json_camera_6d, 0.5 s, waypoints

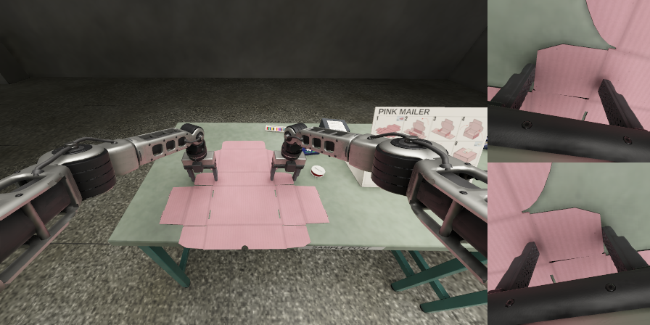R 161 60 682, -4 73 68, 100 2 3, 81. L -158 62 678, 4 73 68, 100 -3 -2, 81. Base. Head 0 43. Camera 526, 0 -73 -68
{"right": {"position": [0.161, 0.060, 0.682], "rotation": [-0.005, -0.682, 0.731, 0.999, 0.024, 0.030], "gripper": 0.081}, "left": {"position": [-0.158, 0.062, 0.678], "rotation": [-0.009, -0.683, 0.731, 0.999, -0.032, -0.017], "gripper": 0.081}, "base": [0.000, 0.000, 0.000], "head": [0.000, 0.751]}

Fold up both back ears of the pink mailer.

{"right": {"position": [0.142, 0.032, 0.655], "rotation": [-0.009, -0.684, 0.730, 0.999, 0.024, 0.035], "gripper": 0.080}, "left": {"position": [-0.139, 0.035, 0.653], "rotation": [-0.011, -0.684, 0.730, 0.999, -0.035, -0.018], "gripper": 0.080}, "base": [0.000, 0.000, 0.000], "head": [0.001, 0.749]}
